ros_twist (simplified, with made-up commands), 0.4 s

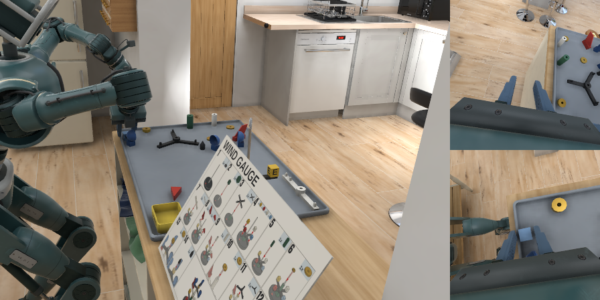R 346 43 865, -3 50 -87, 100 6 0, 36. L 434 250 968, 68 0 -74, 0 -100 0, 36. Base. Camera 195 -1390 1450, 31 86 -41, 95 -32 4

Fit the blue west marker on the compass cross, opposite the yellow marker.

right_twist: {linear: {x: -0.001, y: 0.001, z: -0.003}, angular: {x: 0.00, y: 0.00, z: 0.00}}
right_gripper: {position: 0.000}
left_twist: {linear: {x: 0.000, y: 0.000, z: 0.000}, angular: {x: 0.00, y: 0.00, z: 0.00}}
left_gripper: {position: 0.036}
cmd_vel: {linear: {x: 0.000, y: 0.000}, angular: {z: 0.000}}
